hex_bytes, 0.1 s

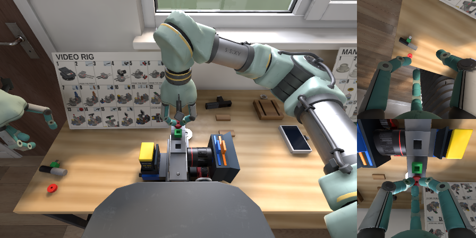R 0 375 322, 0 100 0, -88 0 48, 11, tips 0 -13 147, 11 8 147, -13 4 147. L -396 369 253, 0 100 0, 63 0 77, 48, tips 0 54 146, 18 -11 146, -18 -11 147. Base. Head -1 49. Camera 559, 0 76 66, 100 0 0

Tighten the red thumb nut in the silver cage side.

7FD8057FC8007F85B9EC3800800800800800800807810801801805801800800800A91800800800800800800800800800800800800800800
